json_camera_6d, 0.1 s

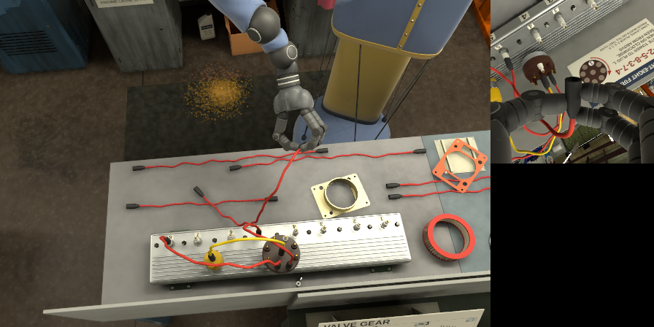R 158 -36 1105, 22 96 19, 82 -7 -57, 8, tips 0 -16 157, 15 16 159, -15 14 159. Base. Camera 1350, -3 -41 -91
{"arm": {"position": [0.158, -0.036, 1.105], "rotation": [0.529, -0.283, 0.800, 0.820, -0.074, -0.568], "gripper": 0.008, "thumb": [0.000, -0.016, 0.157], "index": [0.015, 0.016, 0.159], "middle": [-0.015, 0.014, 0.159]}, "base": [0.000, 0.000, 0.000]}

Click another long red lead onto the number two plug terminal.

{"arm": {"position": [0.188, -0.014, 1.125], "rotation": [0.462, -0.221, 0.859, 0.851, -0.164, -0.499], "gripper": 0.000, "thumb": [0.000, 0.004, 0.144], "index": [0.015, -0.002, 0.149], "middle": [-0.015, -0.004, 0.149]}, "base": [0.000, 0.000, 0.000]}
